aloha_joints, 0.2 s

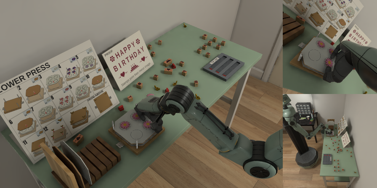R joints -73 18 112 -20 -96 20, 295 524 36, 5 -2 -100, 72 69 2, 22, tips 22 27 129, 22 85 131, 8 52 84, -13 49 75. Torso joints 535. Base. Camera -359 512 823, 72 4 -69, 5 -100 -1
[-1.279, 0.313, 1.953, -0.342, -1.673, 0.356, 0.19, 0.022, 0.027, 0.129, 0.022, 0.085, 0.131, 0.008, 0.052, 0.084, -0.013, 0.049, 0.075, 0.535, 0.000, 0.000, 0.000]

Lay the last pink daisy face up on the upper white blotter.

[-1.279, 0.313, 1.953, -0.342, -1.673, 0.356, 0.23, 0.022, 0.025, 0.129, 0.022, 0.088, 0.131, 0.008, 0.052, 0.088, -0.013, 0.048, 0.079, 0.535, 0.000, 0.000, 0.000]
